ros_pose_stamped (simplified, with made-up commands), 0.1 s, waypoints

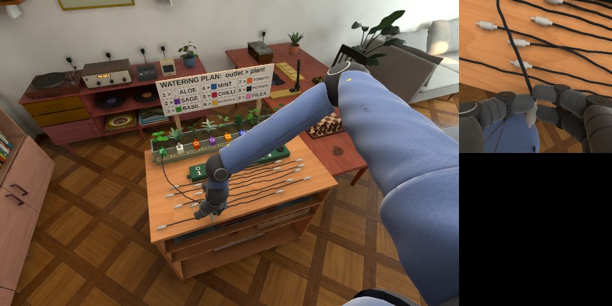R 588 6 71, 26 13 -96, 38 -93 -3, 0, tips 0 -13 158, 15 5 159, -15 11 160. Base. Camera 137 -16 921, 68 -10 -73, -14 -99 0
pose: {position: {x: 0.5885, y: 0.0056, z: 0.0711}, orientation: {x: -0.971, y: -0.188, z: -0.142, w: 0.042}}
gripper: {position: 0.0000}
thumb: {thumb_x: 0.0000, thumb_y: -0.0129, thumb_z: 0.1576}
index: {index_x: 0.0152, index_y: 0.0047, index_z: 0.1594}
middle: {middle_x: -0.0152, middle_y: 0.0111, middle_z: 0.1599}
base: {forward: 0.0000, left: 0.0000, turn_left: 0.000}

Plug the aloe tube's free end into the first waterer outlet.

pose: {position: {x: 0.6250, y: 0.0116, z: 0.1174}, orientation: {x: -0.968, y: -0.097, z: -0.211, w: 0.089}}
thumb: {thumb_x: 0.0000, thumb_y: 0.0010, thumb_z: 0.1492}
index: {index_x: 0.0152, index_y: -0.0071, index_z: 0.1522}
middle: {middle_x: -0.0152, middle_y: -0.0014, middle_z: 0.1533}
base: {forward: 0.0007, left: 0.0006, turn_left: 0.000}
